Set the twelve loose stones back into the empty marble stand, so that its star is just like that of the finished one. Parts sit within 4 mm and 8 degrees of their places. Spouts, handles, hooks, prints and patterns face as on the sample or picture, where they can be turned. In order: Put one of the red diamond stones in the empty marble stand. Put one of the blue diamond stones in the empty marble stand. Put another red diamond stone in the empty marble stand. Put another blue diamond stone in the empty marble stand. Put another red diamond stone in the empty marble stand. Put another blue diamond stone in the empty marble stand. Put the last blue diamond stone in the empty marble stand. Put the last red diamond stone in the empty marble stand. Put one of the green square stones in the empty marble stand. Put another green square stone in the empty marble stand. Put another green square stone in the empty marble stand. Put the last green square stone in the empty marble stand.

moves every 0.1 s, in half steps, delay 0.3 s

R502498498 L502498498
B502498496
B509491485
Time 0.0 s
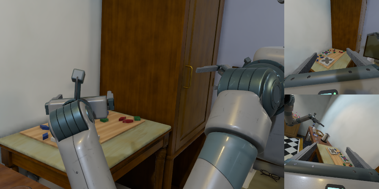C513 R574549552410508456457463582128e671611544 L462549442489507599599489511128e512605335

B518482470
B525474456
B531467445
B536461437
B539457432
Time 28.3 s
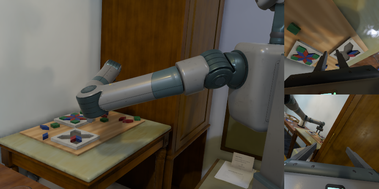C513 R650549613400508504501463593128e732611560 L444608561462591487530499404037e461563486

L524504642502538502500e526508608
L526506642502538502500e532512606
L524512634502536502500e534510600
L523516622502532502500
L519520595502526500500
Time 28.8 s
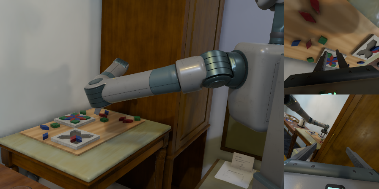C513 R650549613400508504501463593128e732611559 L448608591459591498503499400037e465562509

L512522563502518500500
L506518534
hold
L502504504
hold
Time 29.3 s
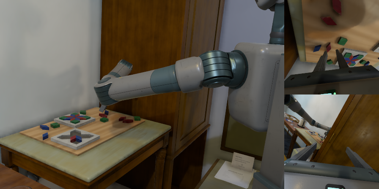C513 R650549613400508504501463593128e732611559 L452612610458591505486499401037e470564523

hold
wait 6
L500502498
L500508500502502500500
L500518502
L500524502
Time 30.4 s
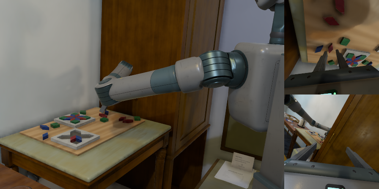C513 R650549613400507504501463593128e732611559 L452613611458591506485500401037e471564523

L500524500
L500518498
hold
L502502498
hold
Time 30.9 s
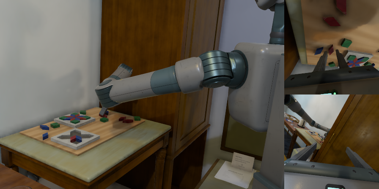C513 R650549613400507504501463593128e732611559 L452618611458591507485500401037e471566522

L502498500500500500463
hold
L500498498
hold
hold
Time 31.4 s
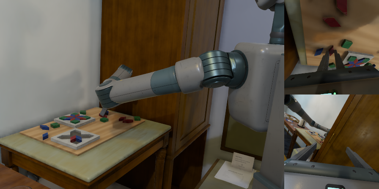C513 R650549613400507504501463593128e732611559 L452618611458591507485500401021e471566522

hold
hold
hold
L500498500
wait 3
L500482498
L500464494
L497450474500498500500
L495448448500494500500
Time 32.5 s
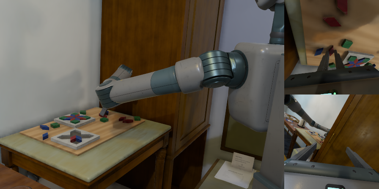C513 R650549613400507504501463593128e732611559 L452618611458591507485500401021e471566523

L489456413500488500500
L484466387500484500500e463478418
L481474371500480500500
L482480365498480498500
L484486361498480498500
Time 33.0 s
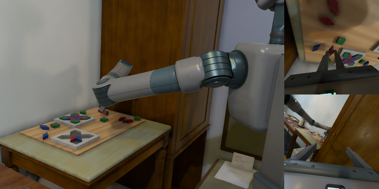C513 R650549613400507504501463593128e732611559 L451610602458591505488501401021e466563513

L484490361498480500500
L484492359498480500500
L484494359498478500500
L484498359498478500500
L484502361498480500500
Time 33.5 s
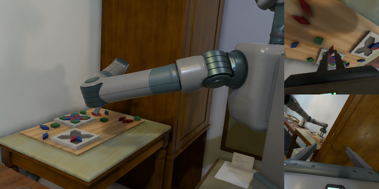C513 R650549613400507504501463593128e732611559 L447606575457590500502501400021e459557489

L484504363500480500500
L486506365500480500500
L487512377500482498500
L490516395498486498500
L494518424498490498500
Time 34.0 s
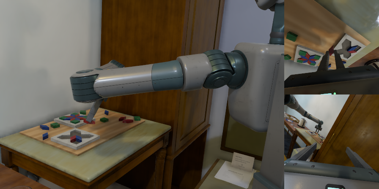C513 R650549613400507504501463593128e732611560 L443607546458590493517501401021e457541464

L497516452500492500500
L499510474500496500500
hold
L500500496
hold
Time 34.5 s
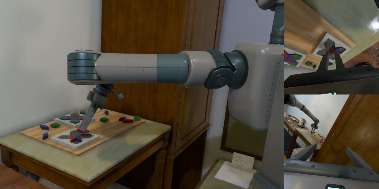C513 R650549613400508504501463593128e732611560 L441611528459591489525500403021e459529454

hold
hold
hold
L502496500
hold
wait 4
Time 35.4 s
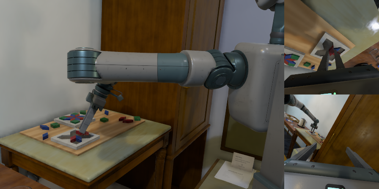C513 R650549613400508504501463593128e732611560 L441611528459591489526500403021e459528453

hold
L504500500
L506504500500498500500
L506510500
L502516498
L500518496
L500518498
L502516498
L502514498500500500510
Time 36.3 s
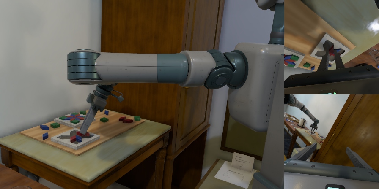C513 R650549613400508504501463593128e732611560 L441613528459591489527500404021e459530454

L502508496500500500507
hold
hold
hold
hold
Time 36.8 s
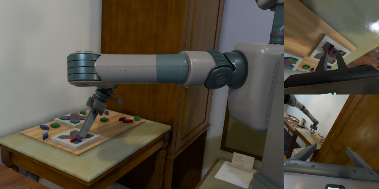C513 R650549613400508504501463593128e732611560 L441616528459591489526500404028e459531455

L502486500
L502472504500502500500
L505462526500508500500
L509462553500518500508
L513468589502528500500
L515474615500534500500e492580572
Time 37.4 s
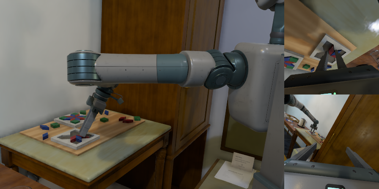C513 R650549613400508504501463593128e732611560 L441613529459591489525500403028e459531455

L517482631500540500500e495586590
L518486637500542502500e498582600
L520488639500542502500
L520490639502542502500
L520492639502544500500
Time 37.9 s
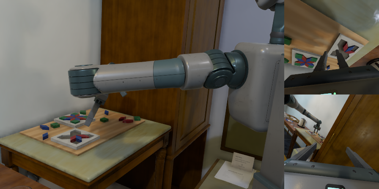C513 R650549613400508504501463593128e732611560 L444609552458591499501500400036e457545469

L520496639502544500500
L520498639502544502500
L522500639502542502500
L522500639502542502500
L522504637500542500500e526518602
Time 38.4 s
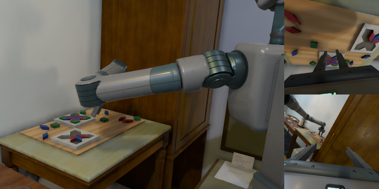C513 R650549613400508504501463593128e732611560 L448608581460591512471500404036e460557490

L522506637500544500500
L522510633502542500500
L519514621502538500500
L516518603502532502500
L512518573502524502500
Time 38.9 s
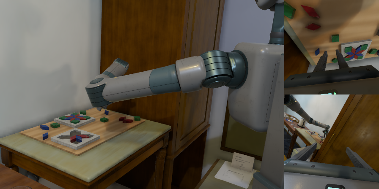C513 R650549613400508504501463593128e732611559 L452609610466591523443499418036e465562511

L507518544502516502500
L503510520
L502504508
hold
hold
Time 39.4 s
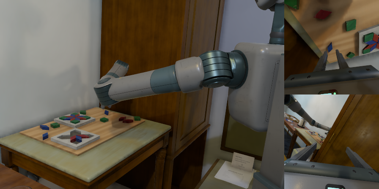C513 R650549613400508504501463593128e732611559 L454613626469591529430499428036e470564522

hold
hold
hold
L500498496
hold
L500498496
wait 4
